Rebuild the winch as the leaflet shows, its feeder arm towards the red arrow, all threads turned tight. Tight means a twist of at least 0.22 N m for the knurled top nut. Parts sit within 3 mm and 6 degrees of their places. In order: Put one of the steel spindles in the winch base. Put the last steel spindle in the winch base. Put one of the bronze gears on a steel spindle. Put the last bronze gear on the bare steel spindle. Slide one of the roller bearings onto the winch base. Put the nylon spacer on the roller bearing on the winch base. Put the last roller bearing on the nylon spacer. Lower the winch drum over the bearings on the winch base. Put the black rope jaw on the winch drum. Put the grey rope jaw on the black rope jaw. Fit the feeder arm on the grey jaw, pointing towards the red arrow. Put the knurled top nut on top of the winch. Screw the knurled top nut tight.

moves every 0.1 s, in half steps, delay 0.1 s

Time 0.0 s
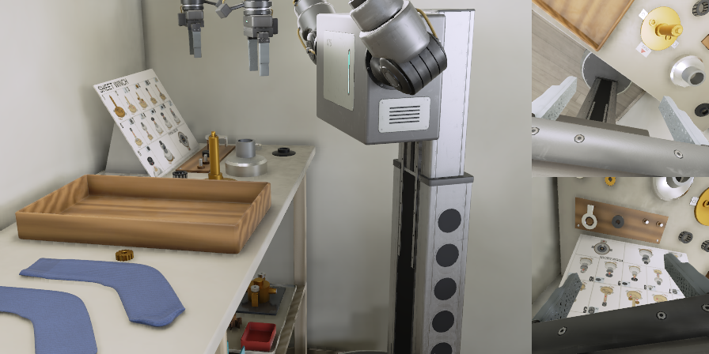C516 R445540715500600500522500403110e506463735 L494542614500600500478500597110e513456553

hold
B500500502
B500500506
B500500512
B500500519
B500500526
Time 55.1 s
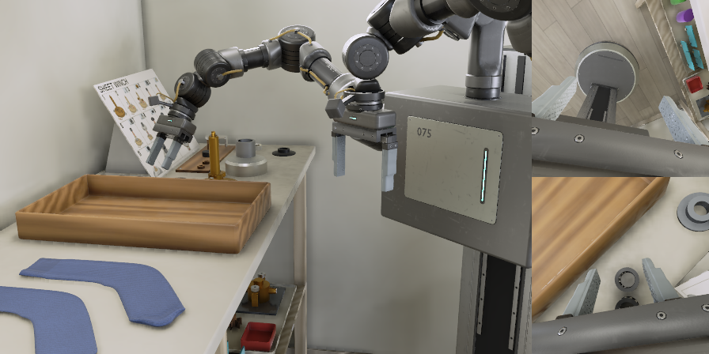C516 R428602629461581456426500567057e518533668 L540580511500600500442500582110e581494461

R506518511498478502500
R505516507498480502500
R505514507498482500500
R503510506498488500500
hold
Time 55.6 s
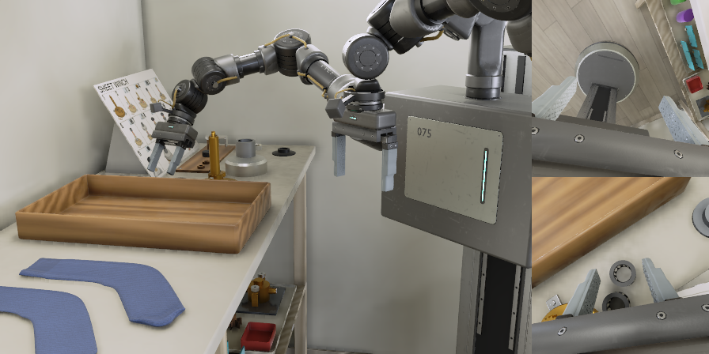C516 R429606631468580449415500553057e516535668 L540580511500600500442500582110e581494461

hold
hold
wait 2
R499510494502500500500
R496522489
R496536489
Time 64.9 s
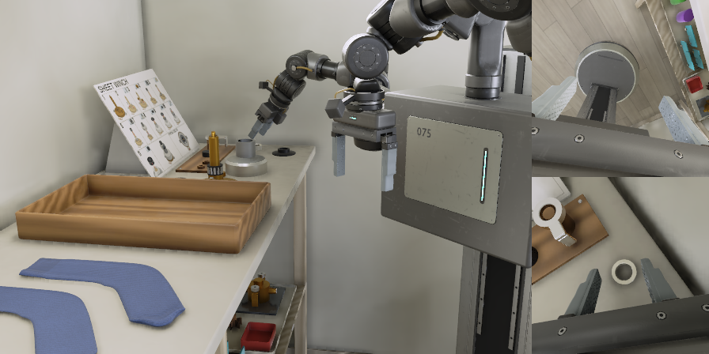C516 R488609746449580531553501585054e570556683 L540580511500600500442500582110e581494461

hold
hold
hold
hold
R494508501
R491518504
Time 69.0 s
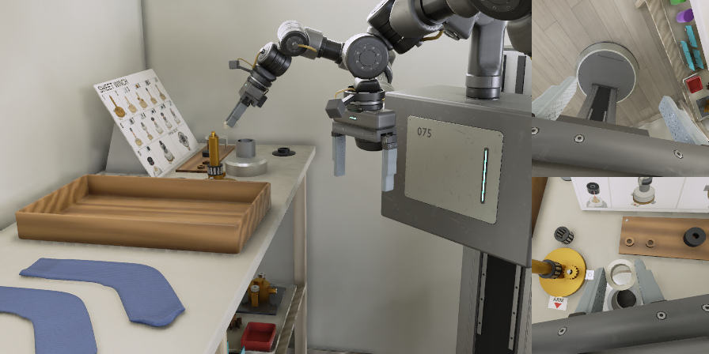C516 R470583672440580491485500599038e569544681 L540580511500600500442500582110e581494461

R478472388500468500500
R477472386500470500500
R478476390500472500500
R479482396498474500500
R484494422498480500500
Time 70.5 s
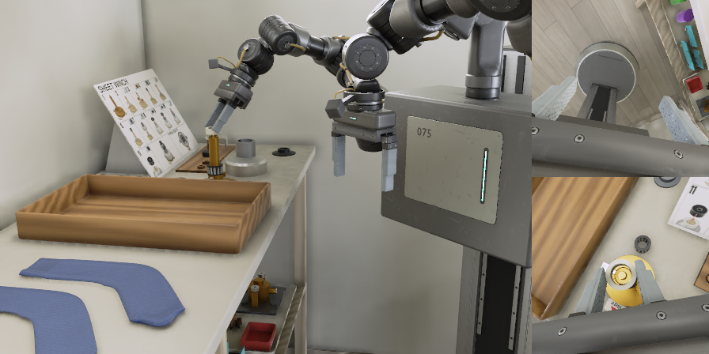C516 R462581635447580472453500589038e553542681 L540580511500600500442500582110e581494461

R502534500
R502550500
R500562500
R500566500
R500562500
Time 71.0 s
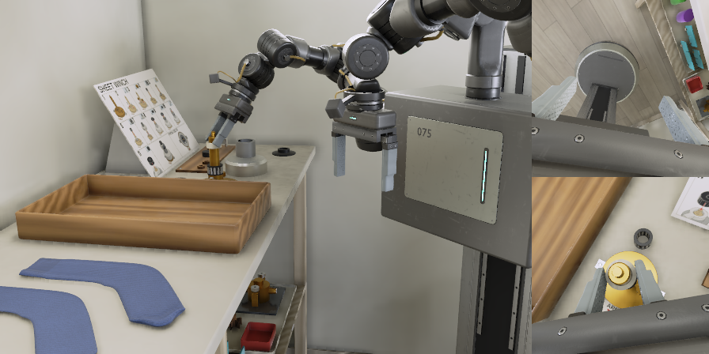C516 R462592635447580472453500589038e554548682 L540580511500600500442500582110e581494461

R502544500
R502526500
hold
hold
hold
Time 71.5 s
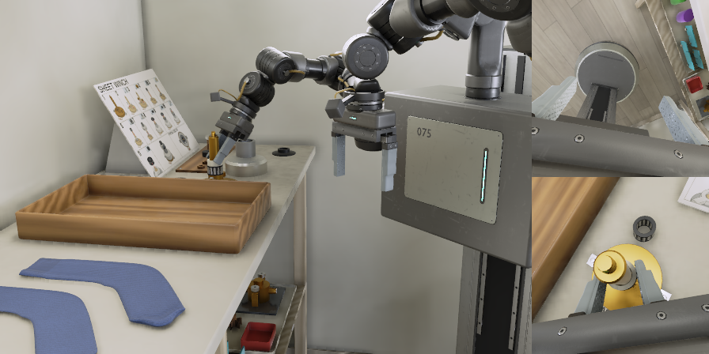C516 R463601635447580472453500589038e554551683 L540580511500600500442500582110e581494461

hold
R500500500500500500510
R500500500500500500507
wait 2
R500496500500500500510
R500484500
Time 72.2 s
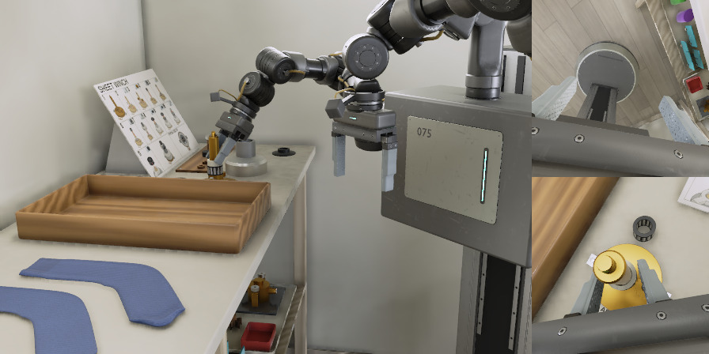C516 R463601635447580472453500589045e554551683 L540580511500600500442500582110e581494461

R500466500e495490497
R500448500e495482495
R500436498502500498500e491472494
R490432502503500493500
R474438503506500489500
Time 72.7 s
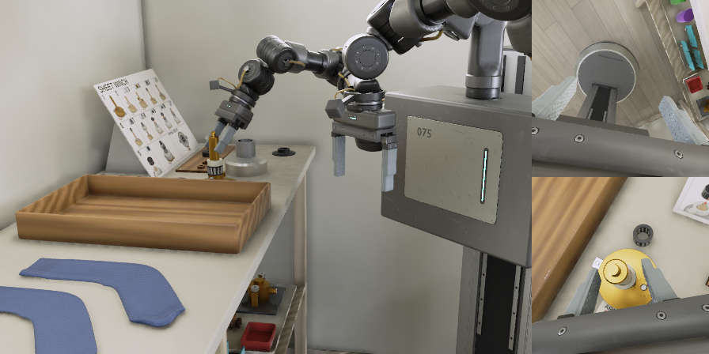C516 R462589636447580472453500589055e552545681 L540580511500600500442500582110e581494461

R444462504511500482500
R418492507514500475503
R412534506515500471500e378438443
R422570508515500471500e387452439
R449594509517500472500e406464442
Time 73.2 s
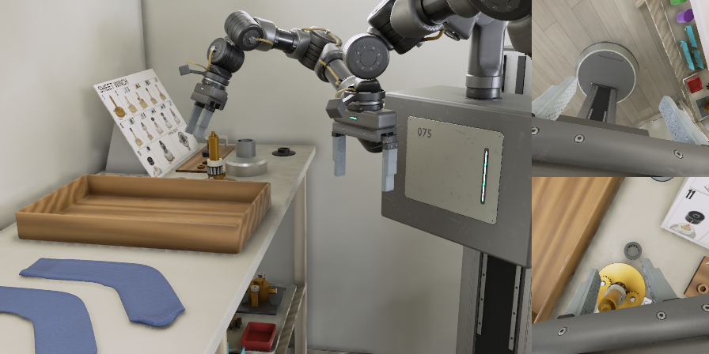C516 R446587637464591481453501588058e526530670 L540580511500600500442500582110e581494461

R473602507516500475500e418488452
R491586506512500479500
R497560505508500486500
R500528502
hold
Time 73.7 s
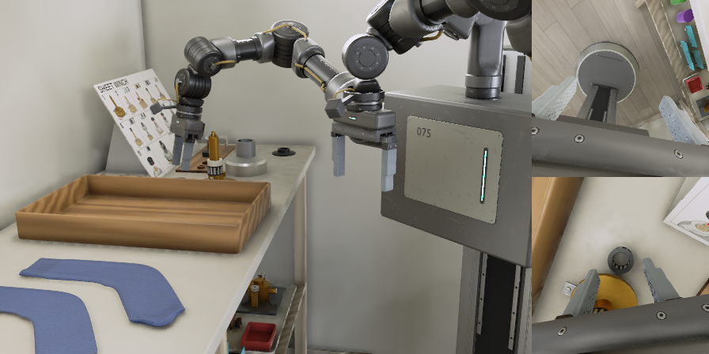C516 R441607639482598490453500588058e512530663 L540580511500600500442500582110e581494461

R502498500
hold
hold
R493510497
R489522494
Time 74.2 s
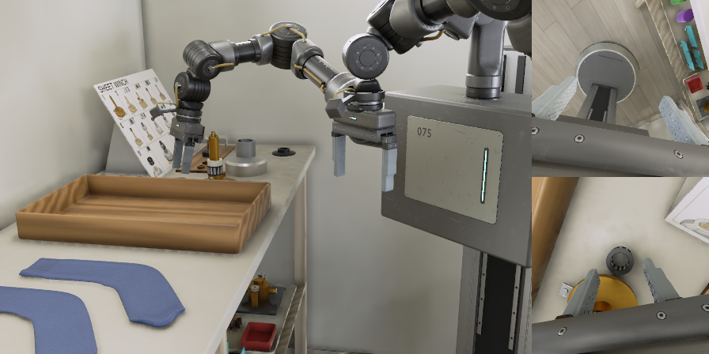C516 R441607639482598490453500588058e512530663 L540580511500600500442500582110e581494461

R491536494
R495544495
R500536498
R502520500
R502506500
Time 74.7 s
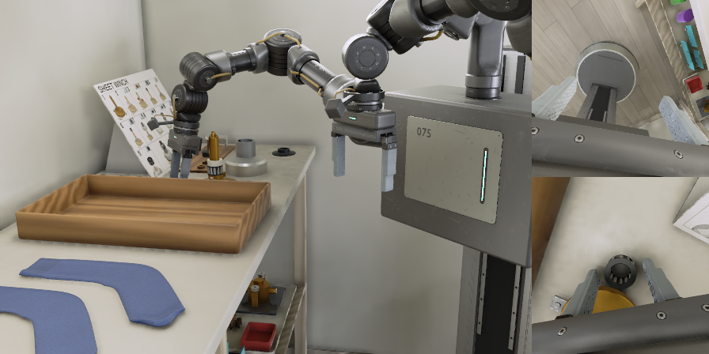C516 R439616638482598490453500588058e509535663 L540580511500600500442500582110e581494461

hold
hold
R500500500500500500460
R500500500500500500460
R500500500500500500460
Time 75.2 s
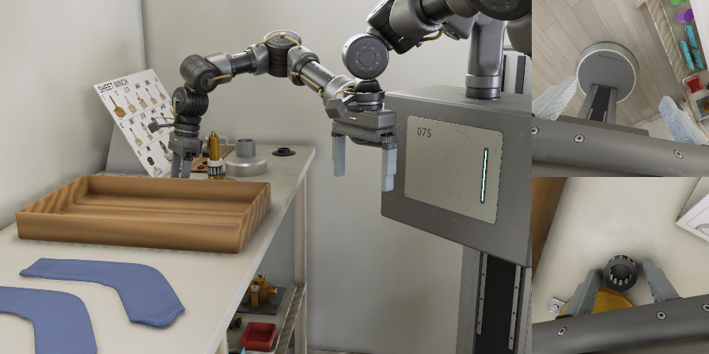C516 R439616637482598490453500588055e509535664 L540580511500600500442500582110e581494461

R500498500500500500460
hold
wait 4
R500486500
R500472500
R500456500
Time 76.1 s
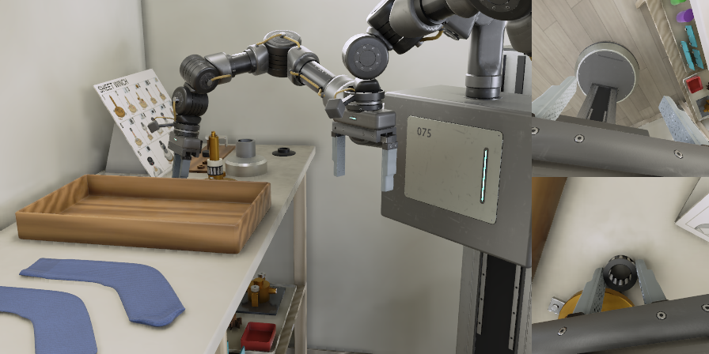C516 R439615638482598490453500588040e510534663 L540580511500600500442500582110e581494461

R504444497
R506426499502494500500
R510412498500488500500
R520400496500484500500
R530394497500482500500e540428474
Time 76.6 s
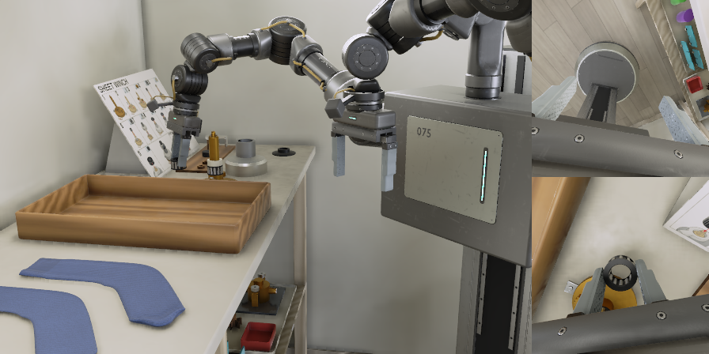C516 R440600638482598490450500586040e512525660 L540580511500600500442500582110e581494461

R544398496500482500500e552424472
R558406495500482500500
R576432494500482500500
R586460494500482498500
R574490495500488498500
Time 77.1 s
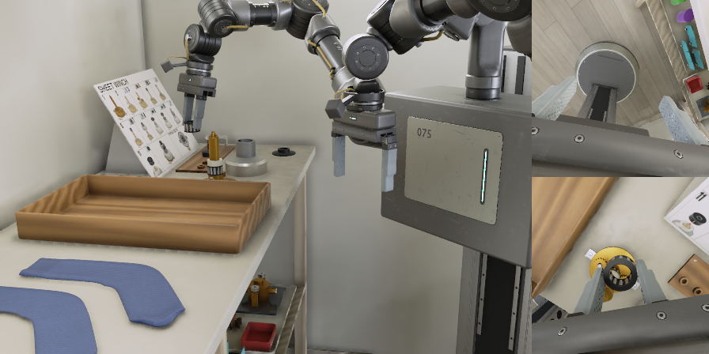C516 R454576636483598487436499577040e530509657 L540580510500600500442500582110e581494461

R550506497500492498500
R524510498
hold
R500500498500500500500
R500500500
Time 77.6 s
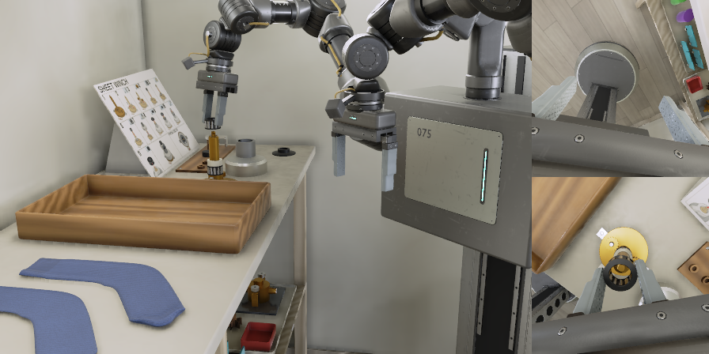C516 R463576635485598486432500573040e535510660 L540580511500600500442500582110e581494461

hold
R502506500
R502518500
R502526502
R500524502
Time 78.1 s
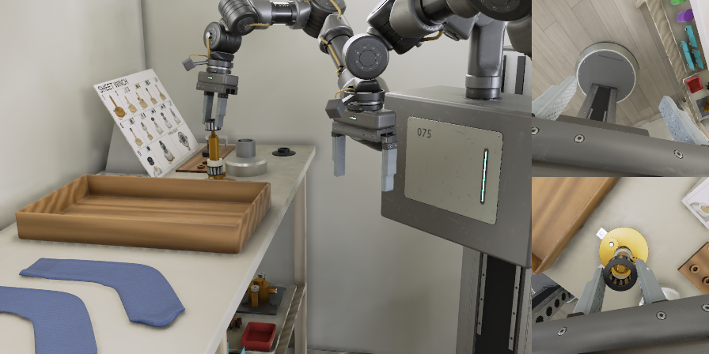C516 R463578635485598486432500573040e535511661 L540580511500600500442500582110e581494461

R500522500
R500522498
R502534498
R500548500
R500558502
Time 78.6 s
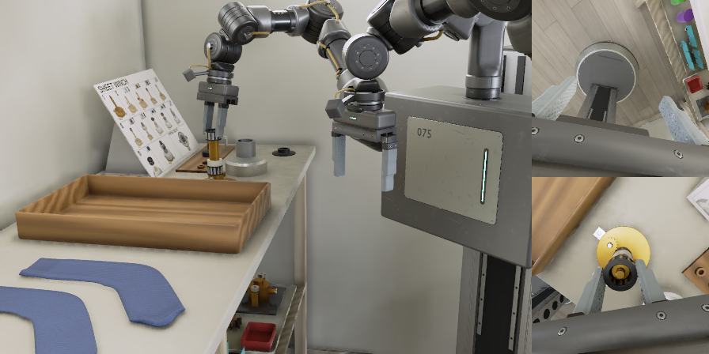C516 R463586635485598486432500573040e534517665 L540580511500600500442500582110e581494461

R500556502
R500542500
R500526500
R500510500
hold
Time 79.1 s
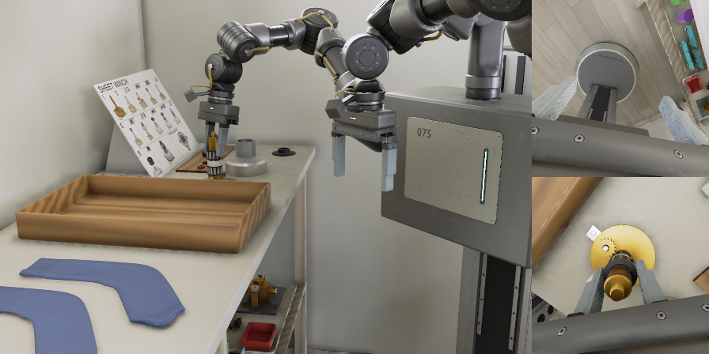C516 R463597636485598486432500573040e532522668 L540580511500600500442500582110e581494461

hold
R502500500500500500510
R502500500500500500507
hold
R500500500
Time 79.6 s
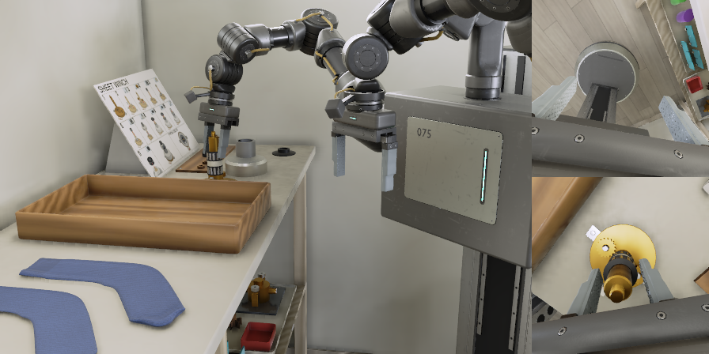C516 R463597636485598486432500573047e532522668 L540580511500600500442500582110e581494461

R500498500500500500510
R503486504
R507472507
R515456514498498502500
R518448523495496505517
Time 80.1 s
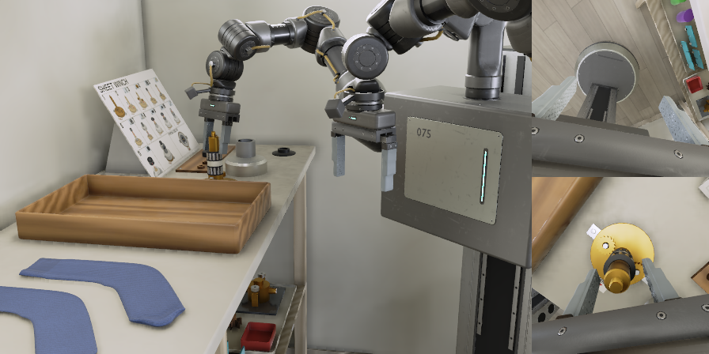C516 R465592637485598486432500573057e535520667 L540580511500600500442500582110e581494461

R527458546490492510500
R533476571484486515500
R536494587481484518500
R537502593479482520500
R537508593477482518500
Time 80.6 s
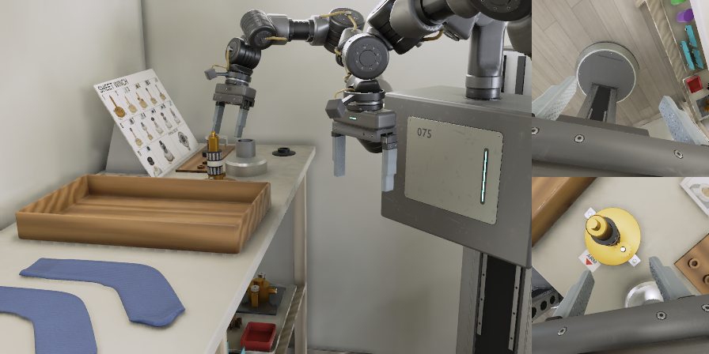C516 R473587654475592470424500565074e554524674 L540580511500600500442500582110e581494461

R539510590479484518500
R536510587479484516500
R535510581480484514500
R526508564486488511500
R518506541491494506500
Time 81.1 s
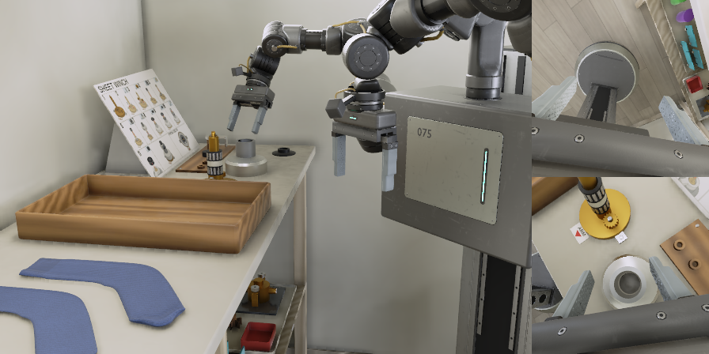C516 R482589675468581451416500554074e562529676 L540580511500600500442500582110e581494461

R508502519496498503500
hold
R500500500
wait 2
R497508492
R495518485
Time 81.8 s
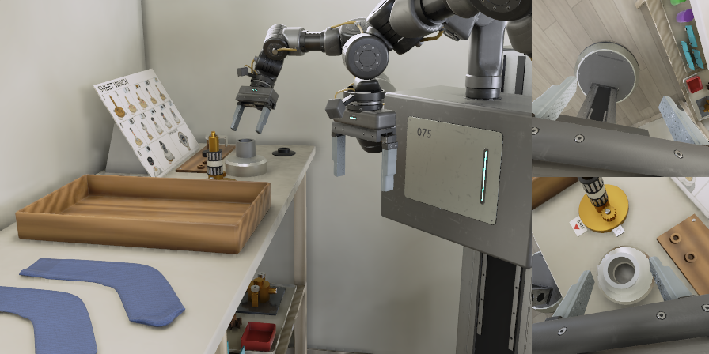C516 R482590678468580449416500553074e562530676 L540580511500600500442500582110e581494461

R495534485
R499544492
R500544498
R500536500
R500522500
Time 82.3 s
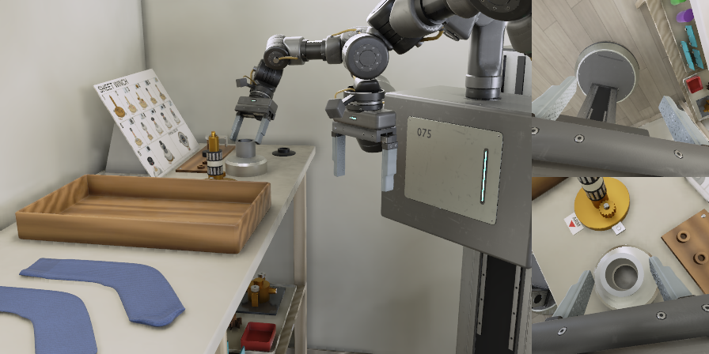C516 R482599675468580449415500553074e562536679 L540580511500600500442500582110e581494461

R500512500
hold
hold
R502500500500498500460
R502500500500498500460
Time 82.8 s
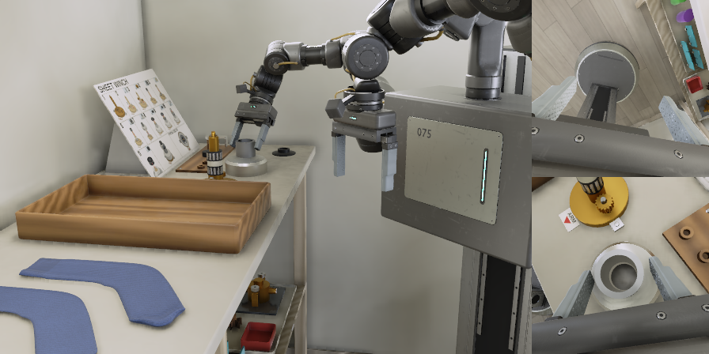C516 R482601675468580449415500553074e562537679 L540580511500600500442500582110e581494461

R500500500500500500460
R500500500500500500460
R500500500500500500490
R500500500500500500490
R500500500500500500490
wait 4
R500486498
R500472498
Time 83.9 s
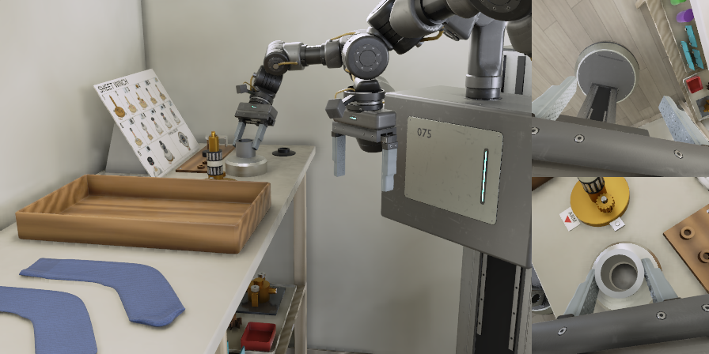C516 R482601675468580449415500553056e562536679 L540580511500600500442500582110e581494461

R500454498e499478492
R502438498e498472490
R498422490
R492414481
R485408464
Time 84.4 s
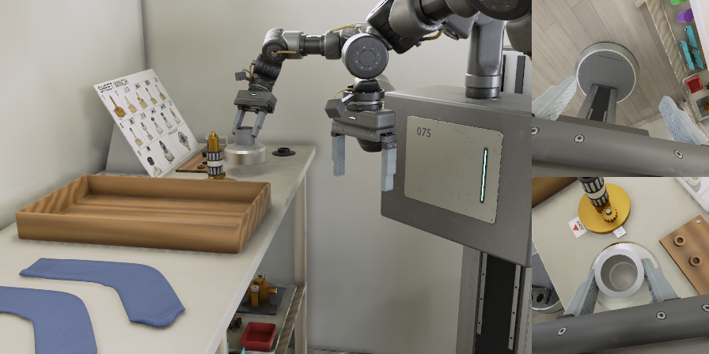C516 R481588674468580449415500553056e561528676 L540580511500600500442500582110e581494461

R479402451
R474406438
R471412432
R470422424
R467428421
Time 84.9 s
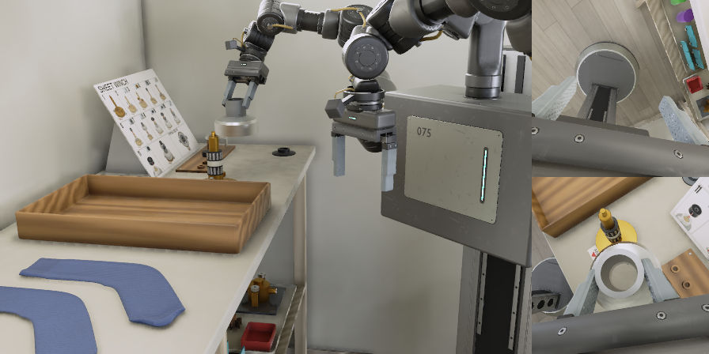C516 R475566661469580449415500553056e558518670 L540580511500600500442500582110e581494461

R464438415
R461450411
R462478413
R468504425
R479530451e474542523
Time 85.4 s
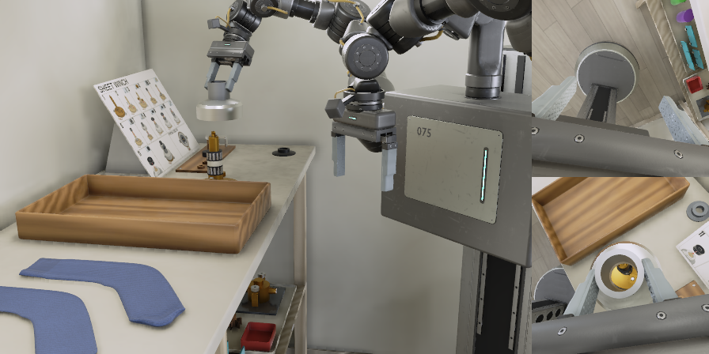C516 R465556639468580449415500553056e551518670 L540580511500600500442500582110e581494461

R492546477
R499560494
R502568500
R502574500
R502576500
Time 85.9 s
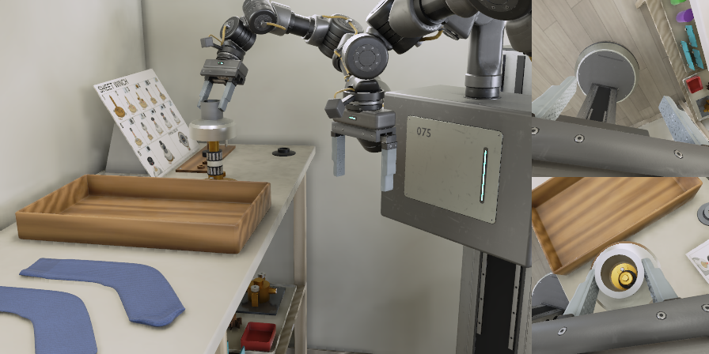C516 R463568635468580449415500553056e549528675 L540580511500600500442500582110e581494461

R502564500
R504546501
R504520501
R504504499
hold
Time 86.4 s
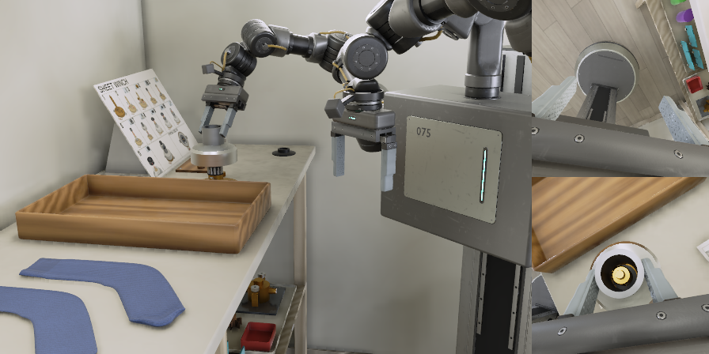C516 R463583635468580449415500553056e549537679 L540580511500600500442500582110e581494461

hold
hold
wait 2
R504494497
hold
R502494500
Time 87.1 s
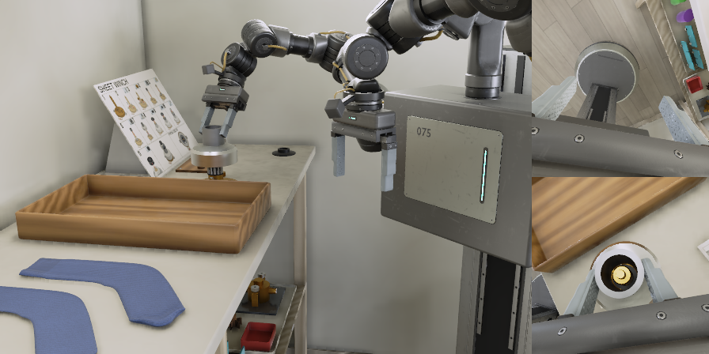C516 R463583635468580449415500553056e549536679 L540580511500600500442500582110e581494461

hold
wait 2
R504506499
R504516499
R502518500
R500516502
